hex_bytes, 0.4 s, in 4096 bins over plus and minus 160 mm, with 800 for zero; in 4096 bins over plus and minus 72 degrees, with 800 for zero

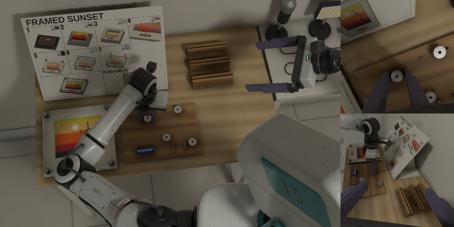R 239 1065 585, -81 54 22, 27 0 96, 128. L -75 1304 528, 0 100 0, 100 0 -9, 34. Base. Camera 2131, 0 92 38, 100 0 0

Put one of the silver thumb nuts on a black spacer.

80080080080080080000D7FE801838800800800D91800800800
